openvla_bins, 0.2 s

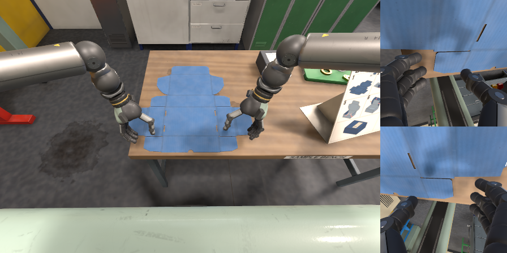R 187 12 636, -28 72 64, 96 20 20, 85, tips 0 -52 145, 23 56 146, 0 51 147, -23 51 146. L -182 28 643, 31 73 61, 95 -24 -19, 55, tips 0 37 145, 23 -42 147, 0 -35 147, -23 -35 147. Base. Head -1 58. Camera 606, 0 -53 -85

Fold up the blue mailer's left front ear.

102 110 142 143 140 119 205 128 125 128 128 128 128 128 130 128 128 130 128 127 127 120 133 133 125 71 128 124 128 128 133 128 128 133 128 128 133 128 128 128 128 128 128
